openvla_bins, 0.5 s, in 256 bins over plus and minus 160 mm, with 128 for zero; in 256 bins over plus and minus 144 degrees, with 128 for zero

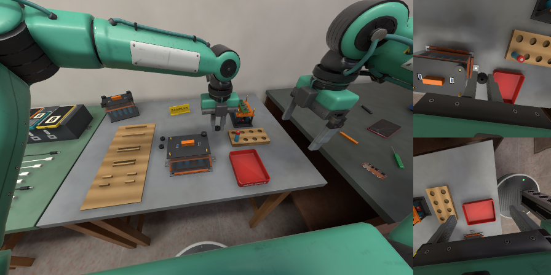R 246 -23 366, 1 71 70, 14 69 -70, 110. L 39 -37 490, 0 71 70, 99 -8 7, 20. Base. Head -8 45. Camera 457, 0 -71 -71

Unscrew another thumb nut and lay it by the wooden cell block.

128 128 128 128 128 128 255 140 151 187 128 163 163 1 128 128 128 128 128
